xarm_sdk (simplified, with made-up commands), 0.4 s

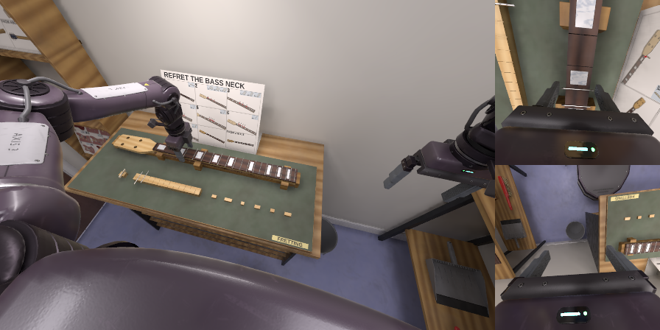R 420 -292 304, 0 0 -100, 0 100 0, 110. L 540 403 66, 0 0 -100, 100 2 0, 69. Base. Head 16 54. Camera 126 20 678, 56 16 -82, 27 -96 0
right.set_servo_cartesian([420.3, -291.6, 304.0, 180.0, -0.1, -180.0])
right.set_gripper_position(850)
left.set_servo_cartesian([540.0, 402.7, 65.7, 179.9, -0.1, 91.0])
left.set_gripper_position(534)
base.move(0.0, 0.0, 0.0)
head.move(15.6, 54.4)

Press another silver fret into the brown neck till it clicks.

right.set_servo_cartesian([420.0, -291.5, 304.1, 179.9, -0.1, -180.0])
left.set_servo_cartesian([540.2, 403.5, 77.7, 179.9, -0.1, 91.0])
left.set_gripper_position(574)
